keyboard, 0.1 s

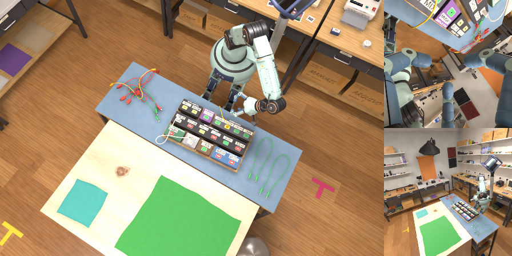R 255 1407 705, -65 69 31, -71 -70 6, 50, tips 0 -33 134, 29 16 134, -29 16 134. Base. Camera 1626, 2 92 38, 100 -2 0

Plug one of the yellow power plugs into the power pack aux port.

> a3 f3 i2 l4
